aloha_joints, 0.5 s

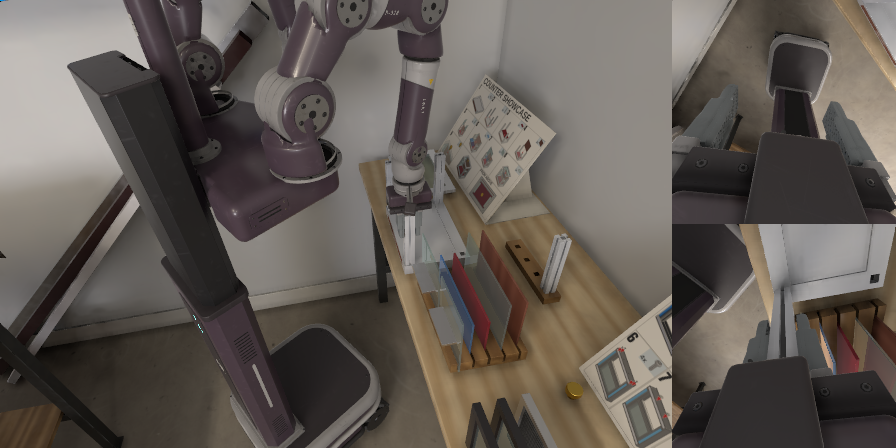R joints 6 36 54 101 1 -11 -63, 296 -215 139, 0 0 -100, 83 -56 0, 28. L joints -14 8 29 131 0 12 14, 289 132 323, 0 0 -100, 0 -100 0, 94. Torso joints 859. Base. Camera -269 -742 813, 43 64 -64, 76 -63 -12
[-0.244, 0.141, 0.506, 2.293, -0.004, 0.203, 0.248, 1.00, 0.106, 0.630, 0.941, 1.759, 0.011, -0.189, -1.092, 0.29, 0.859, 0.000, 0.000, 0.000]

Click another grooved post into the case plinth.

[-0.243, 0.142, 0.506, 2.291, -0.004, 0.203, 0.247, 1.00, 0.105, 0.630, 0.940, 1.759, 0.009, -0.187, -1.088, 0.40, 0.859, 0.000, 0.000, 0.000]
